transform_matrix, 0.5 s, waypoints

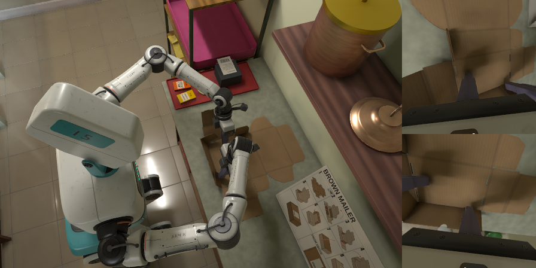R 457 -37 35, -20 0 -98, 0 -100 0, 0. L 521 99 15, 0 -35 -94, 0 -94 35, 0. Base. Camera 229 -395 1215, 15 43 -89, 96 -29 2
right matrix: 0.980 -0.002 -0.201 0.457 -0.003 -1.000 -0.001 -0.037 -0.201 0.002 -0.980 0.035; gripper: 0.000
left matrix: 1.000 -0.002 0.005 0.521 0.000 -0.937 -0.349 0.099 0.005 0.349 -0.937 0.015; gripper: 0.000
base: 0.000 0.000 0.000

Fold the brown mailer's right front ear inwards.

right matrix: 0.981 -0.002 -0.192 0.474 -0.002 -1.000 -0.001 -0.038 -0.192 0.001 -0.981 0.034
left matrix: 1.000 -0.004 -0.001 0.521 -0.004 -0.940 -0.342 0.099 0.001 0.342 -0.940 0.000
